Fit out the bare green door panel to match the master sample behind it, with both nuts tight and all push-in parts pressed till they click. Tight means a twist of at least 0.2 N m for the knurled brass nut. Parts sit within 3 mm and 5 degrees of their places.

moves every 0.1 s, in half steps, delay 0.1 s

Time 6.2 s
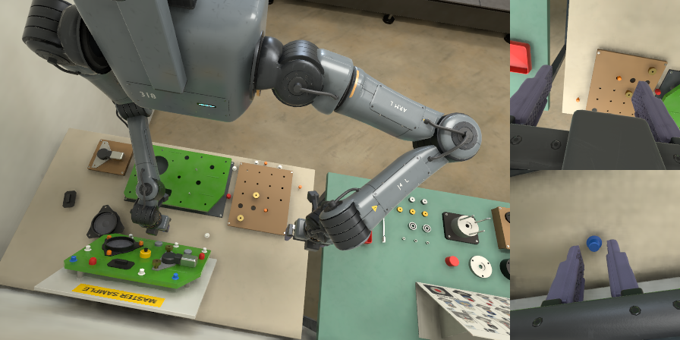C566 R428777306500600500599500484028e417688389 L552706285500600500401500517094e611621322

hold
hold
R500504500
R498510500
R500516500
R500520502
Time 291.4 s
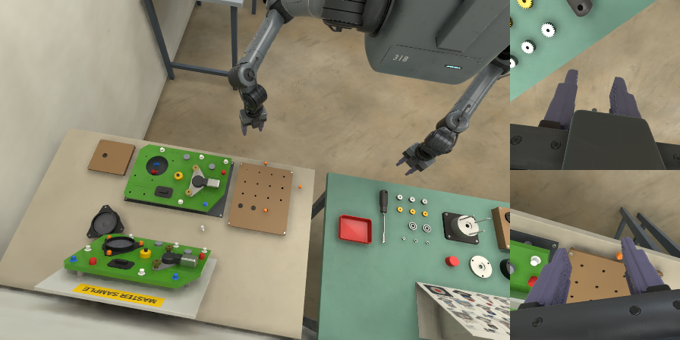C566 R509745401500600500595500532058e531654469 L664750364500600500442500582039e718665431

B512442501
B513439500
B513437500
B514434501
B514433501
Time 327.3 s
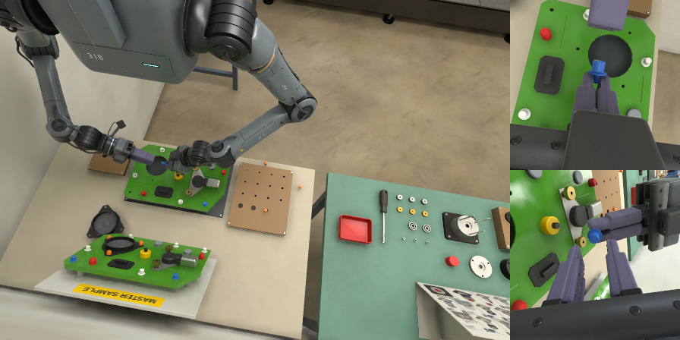C566 R424736361587547487547412493027e340673433 L435744359431571511515499599006e549673384

hold
hold
hold
R517508497502498500500
R532514494502496500500
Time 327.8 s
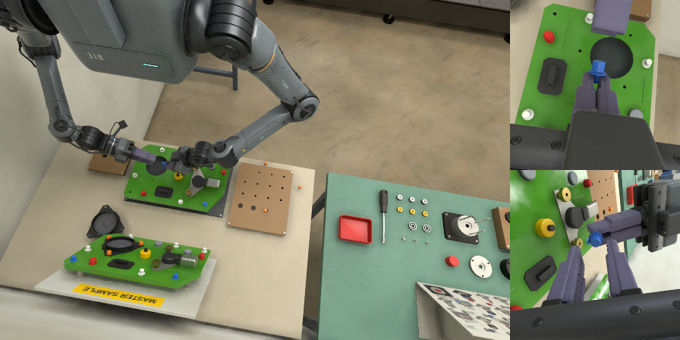C566 R424736361587547486546412493027e340673434 L435744359430571511515500599006e549673384

R534514493
R526512495
R515508497
R509506498
L500500500
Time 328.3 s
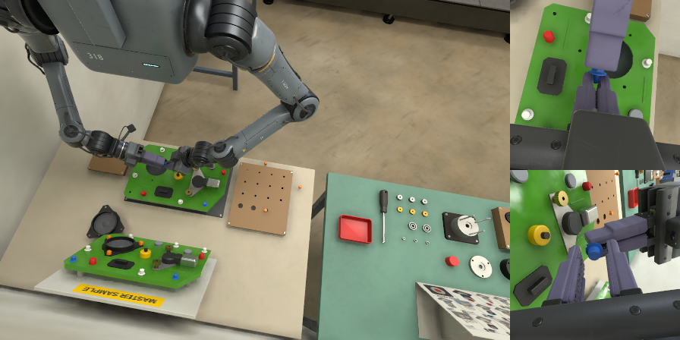C566 R431740359588547488546412493027e345677430 L435744359430571511515500599006e549673384

R502500500
hold
hold
R500500500500500500472
hold
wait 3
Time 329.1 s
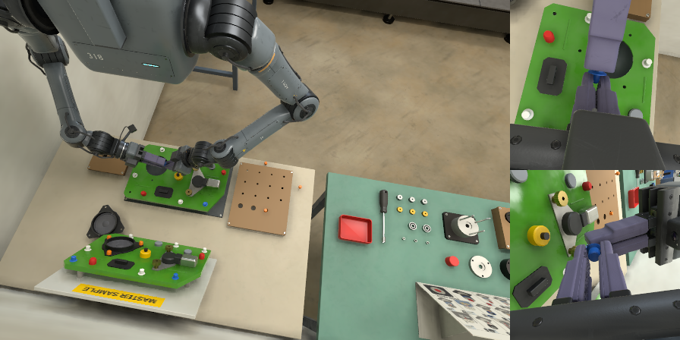C566 R432740359588547488546412493012e345677430 L435744359430571511515500599006e549673384

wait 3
L500502500500500500516
hold
hold
L500500500
hold
hold
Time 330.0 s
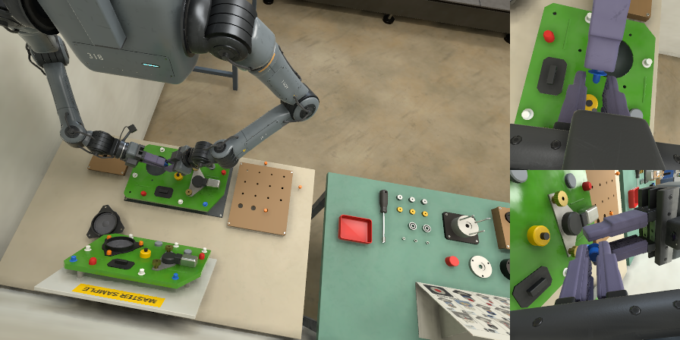C566 R432740359588547488546412493011e345677430 L435744359430571511515500599022e549673384

R489506496500498508500 L509500498
R472514488502496521500e492502488 L525502497
R461518481500494531500 L544504495499500496500
R457522481501492533500 L559506494497500485500
R455522480501492535500 L569508494495500474500
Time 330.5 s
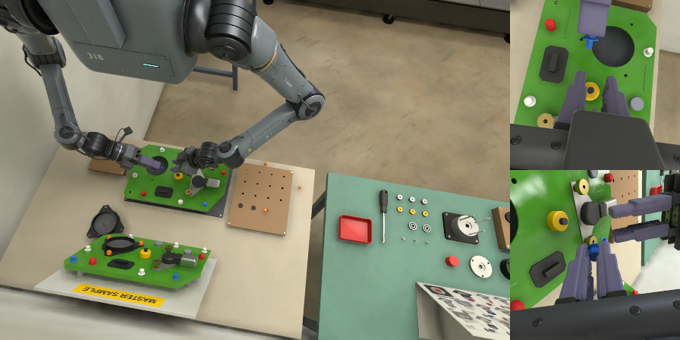C566 R424743356577563492563423495011e342677426 L444745358434574510515500599022e554668383

R456520478501492535500 L579512494496500471500
R455520480501494535500 L585512494496500469500
R453520480499494533500 L588510492495500466500
R453520480499492533500 L587510494495500466500
R454520478501492535500 L587510494494500468500
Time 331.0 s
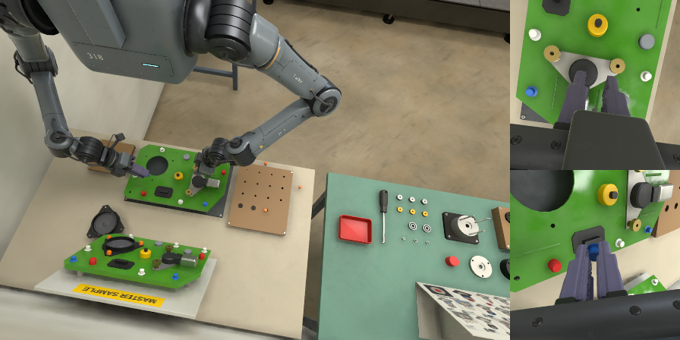C566 R412749351556583496583444500011e339678420 L465747357457590507515500599022e562661381

R456520478501492535500 L588508492494500468500
R455520480501494535500 L589508494495500466500
R455522482501494535500 L585508494494500468500
R455524480501492535500 L585508494494500468500
R457526481501492533500 L575506493496500472500
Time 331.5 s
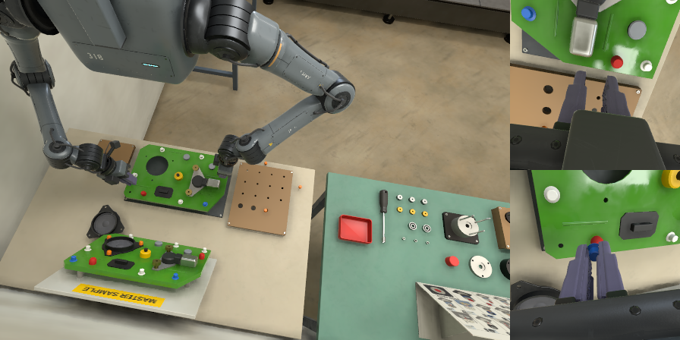C566 R398755344522597499597478507011e338681406 L492750355489599501515500599022e569651377

R461532483501494533500 L556504496498500479500
R470536489500494529500 L535504499499500485500
R485536495500496520500 L515502499
R494528499499498512500
hold
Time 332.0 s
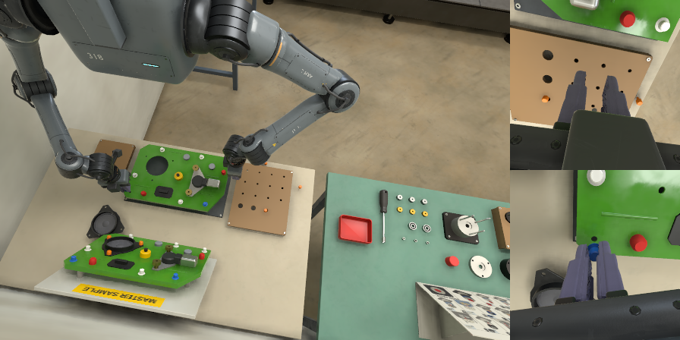C566 R392764342501600500599499511011e340682400 L500750354500600500515500599022e570650376

hold
hold
hold
hold
R500510500
R500520498
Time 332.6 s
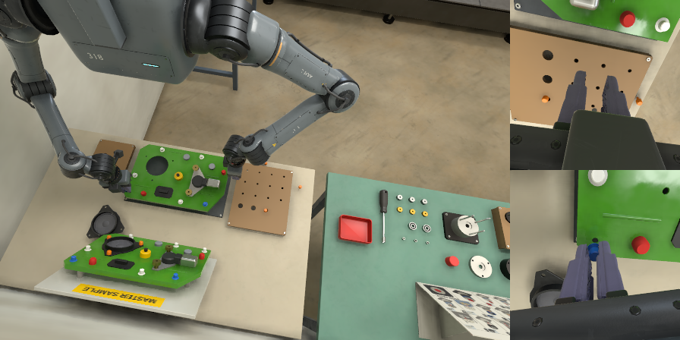C566 R392764342500600500599500511011e340682400 L500750354500600500515500599022e570650376

R500518498498500498500
R500514500
R498514502500500500500
R500514500
R500514498
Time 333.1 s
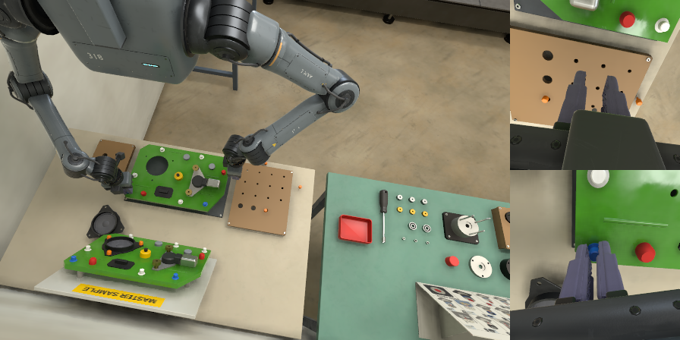C566 R392769342500600499599500511011e338681398 L500750354500600500515500599022e570650376

R500512498
R500512498
R500512498
R500514498
hold
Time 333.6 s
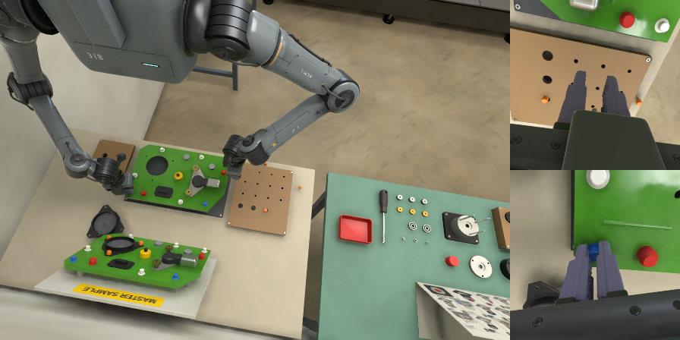C566 R392771342500600499599500511011e338681398 L500751354500600500515500599022e570650376

hold
hold
R500506500500500500539
R498502500
R498500500
hold
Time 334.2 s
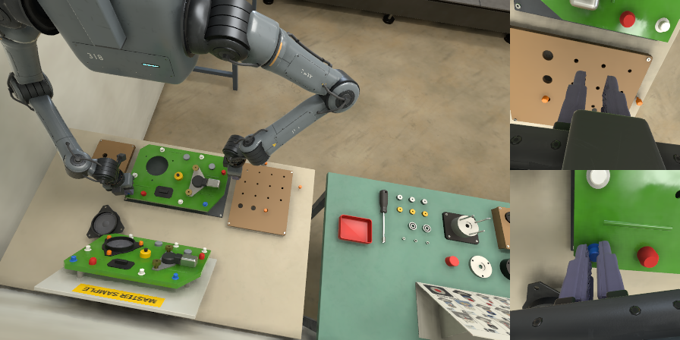C566 R392771342500600500599500511013e338682398 L500750354500600500515500599022e570650376

hold
hold
hold
R500496500
R497474495500494500500
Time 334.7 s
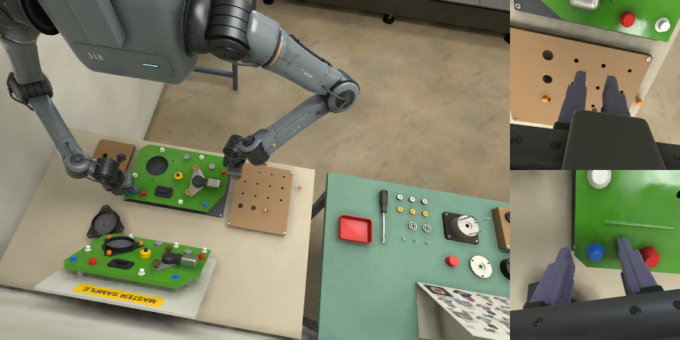C566 R392771342500600499599500511050e338681398 L500750354500600500515500599022e570650376

R493452486500486500500
R481450465500476500500
R468464446500470500500
R461478432502466500500
R458488430502466500500
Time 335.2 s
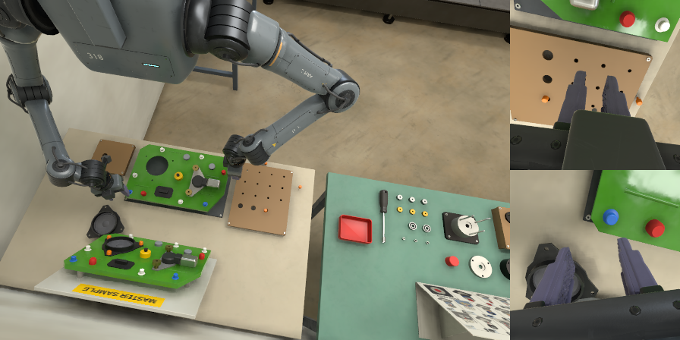C566 R385761331500600499594500534050e339682390 L500750354500600500515500599022e570650376

R458496428500466500500
R457502432500466502500
R459512432500466502500
R466524440500468500500
R477532462500478500500
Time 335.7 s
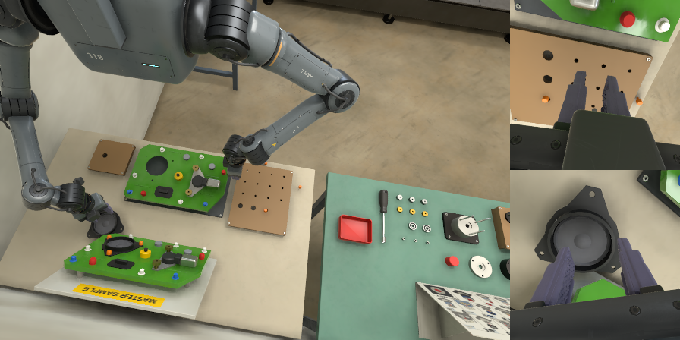C566 R375762313500600500580500560050e336678377 L500750354500600500515500599022e570650376

R491534486500488500500
R498522500
R500508500
hold
hold
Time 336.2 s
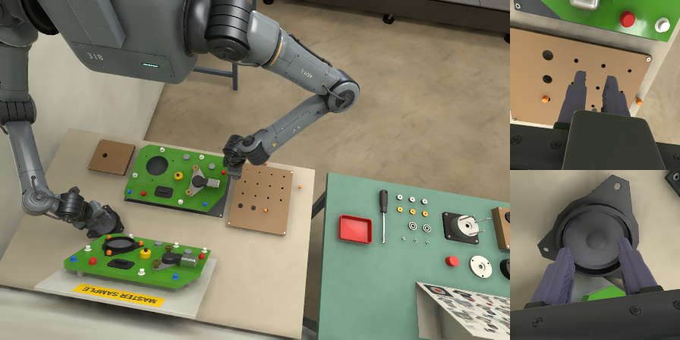C566 R373768310500600500575500567050e336677373 L500750354500600500515500599022e570650376

hold
hold
R502512500
R502526502
R502528502
R500522500
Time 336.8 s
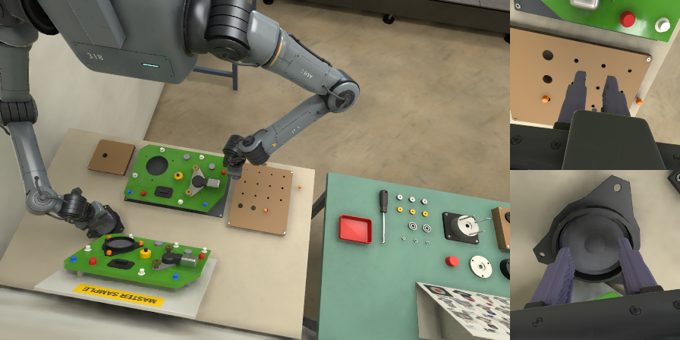C566 R373772310500600500575500566050e337677373 L500750354500600500515500599022e570650376

R500514498
R500510500
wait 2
R500500500
hold
R500500500500500500524
hold
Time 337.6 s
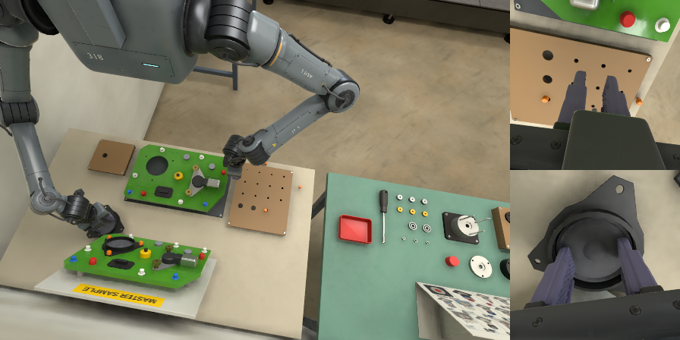C566 R373774310500600500575500566050e338678373 L500750354500600500515500599022e570650376

R500498500
hold
hold
hold
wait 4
R500494500
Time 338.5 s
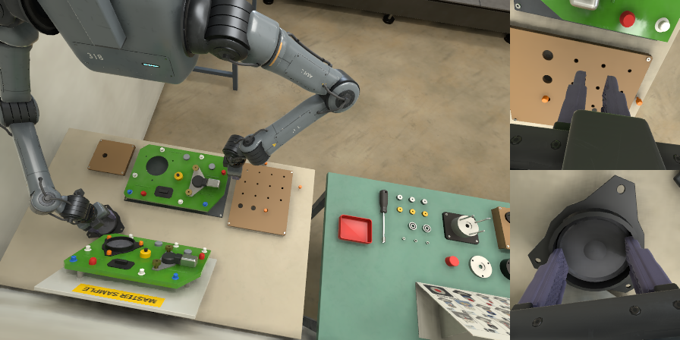C566 R373774310500600500575500567066e338678373 L500750354500600500515500599022e570650376

R502466502500496500500
R507436508500492500500
R519426527500486500500
R536432553500480500500
R548450572500476500500e482494519
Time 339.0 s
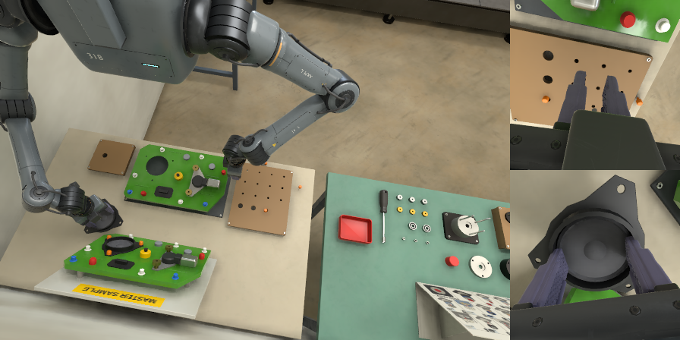C566 R378760316500600500567500574066e335677377 L500750354500600500515500599022e570650376

R555466579500474500500e473484502
R556476581502476500500e471480490
R558480584502476500500e477480481
R557480586500476498500e485482476
R557480586500476498500e494486468
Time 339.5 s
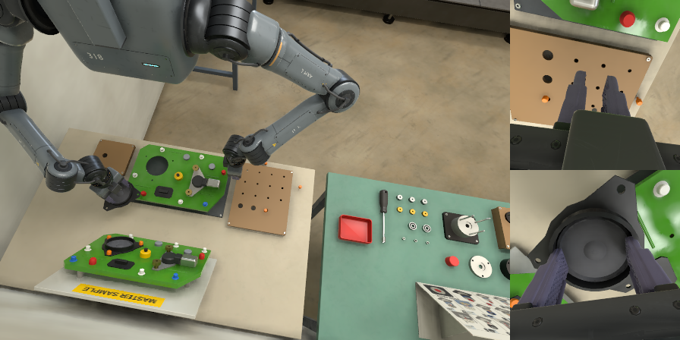C566 R393753339500600499549501587066e329673374 L500750354500600500515500599022e570650376

R557480588502476500500e507490458
R560480584502476500500e521494451
R560484584500476500500e532498445
R557490586500476498500e545502442
R551510576502476500500e550504445
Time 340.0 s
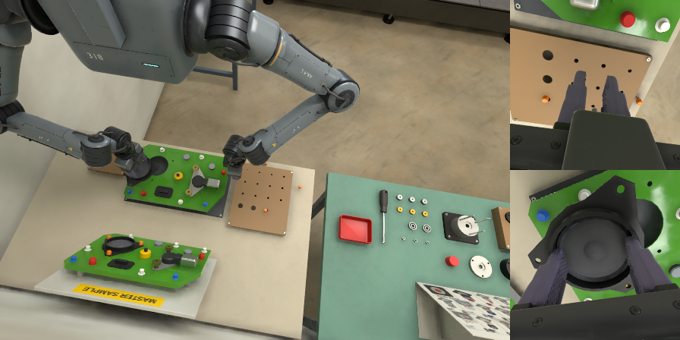C566 R407749361500600499530501595066e333671364 L500750354500600500515500599022e570650376

R542530564502478500500e546506465
R525538536500486500500e523504489
R507536514500494500500
R498520502
hold
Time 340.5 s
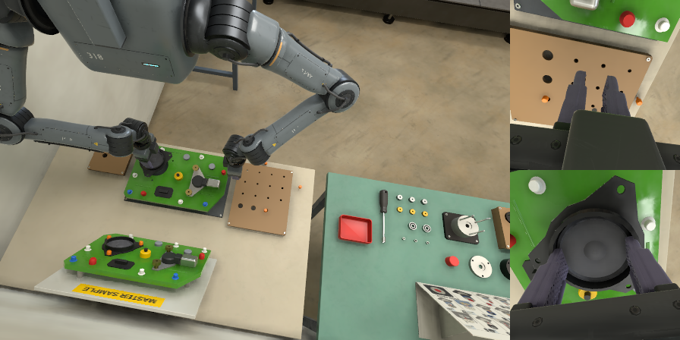C566 R415758372499600499517501599066e342672357 L500750354500600500515500599022e570650376

R500498500
hold
hold
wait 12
R500514498502496498500
R502532498502494498500
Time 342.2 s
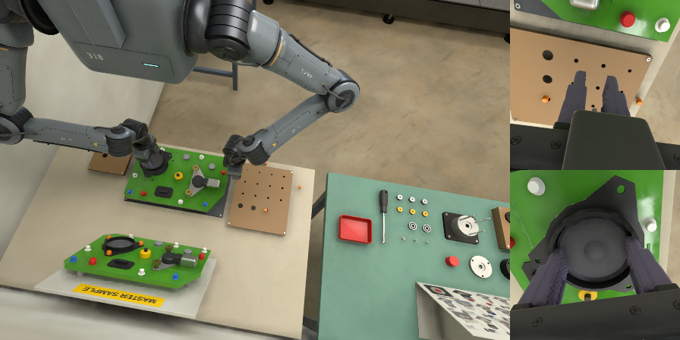C566 R415759372500600500515500599067e341672357 L500750354500600500515500599022e570650376

R500536498
R500534500
R498528500
R498520500
R500514500
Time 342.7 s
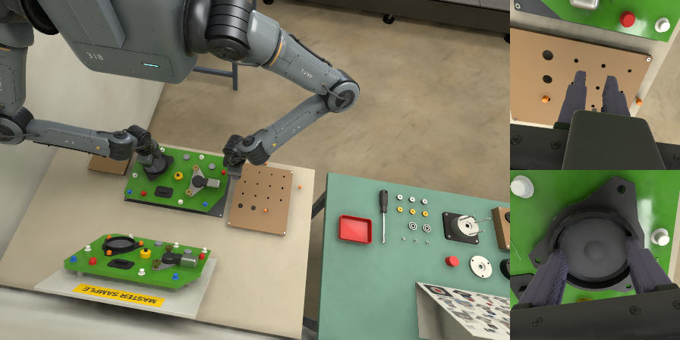C566 R415768372500600500514499599067e342672357 L500750354500600500515500599022e570650376

R500512500
R500508500
R500504500
hold
R500500500
